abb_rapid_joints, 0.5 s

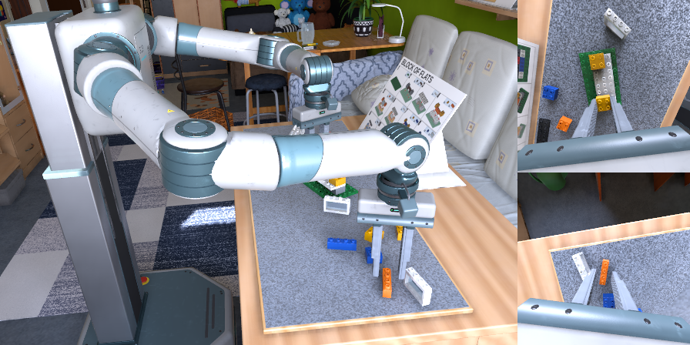R joints 76 63 -82 77 -95 84 -59, 624 -562 56, 0 0 -100, -95 30 0, 36. L joints 77 3 -84 86 -103 94 15, 574 -104 73, 0 0 -100, -92 -40 0, 30. Torso joints 710. Base. Camera 360 -1202 630, 4 88 -47, 100 -8 -6
T_ROB_R: MoveAbsJ [75.7,63.0,-81.6,76.9,-95.4,84.2,-58.8], vmax, fine, tool0;
T_ROB_R: g_MoveTo 36.3;
T_ROB_L: MoveAbsJ [77.5,2.5,-83.9,85.6,-103.4,94.5,15.2], vmax, fine, tool0;
T_ROB_L: g_MoveTo 30.3;
Set_torso [710.0];
Set_base [0.0,0.0,0.0];

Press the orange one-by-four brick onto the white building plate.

T_ROB_R: MoveAbsJ [73.6,62.5,-81.9,76.1,-95.9,81.8,-59.0], vmax, fine, tool0;
T_ROB_L: MoveAbsJ [76.9,2.6,-84.3,85.4,-103.9,94.0,15.5], vmax, fine, tool0;
T_ROB_L: g_MoveTo 0.0;
